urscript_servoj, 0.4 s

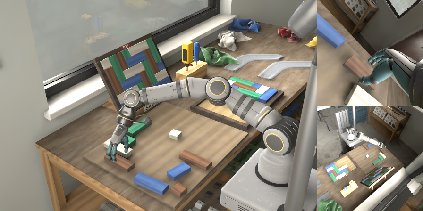R joints 5 66 52 54 -13 59 -68, 561 269 56, 0 0 -100, 0 100 0, 52, tips 13 7 104, 18 71 106, 3 71 105. Torso joints 481. Base. Camera -294 1040 959, 55 -65 -52, -78 -63 -3
servoj([0.0956, 1.1513, 0.9082, 0.9493, -0.2213, 1.0258, -1.1924])
rq_move(92)
set_thumb([0.013, 0.007, 0.104])
set_index([0.018, 0.071, 0.106])
set_middle([0.003, 0.071, 0.105])
set_torso([0.481])
set_base([0.000, 0.000, 0.0000])

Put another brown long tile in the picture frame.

servoj([0.0867, 1.1733, 0.9022, 0.9377, -0.2250, 1.0160, -1.2008])
rq_move(90)
set_thumb([0.013, 0.008, 0.104])
